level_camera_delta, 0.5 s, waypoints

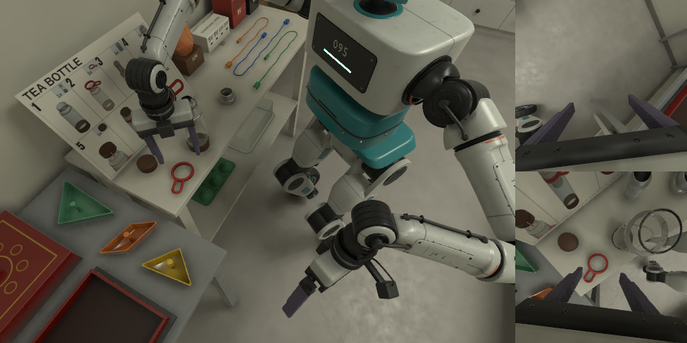R -221 622 462, 1 100 1, 96 -1 28, 88. L 111 670 115, -27 93 -24, -78 -35 -52, 128. Base. Camera 718, -1 84 54, 100 1 0

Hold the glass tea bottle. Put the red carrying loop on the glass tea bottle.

R490530502500515500500 L400500600470576513500 B500500500
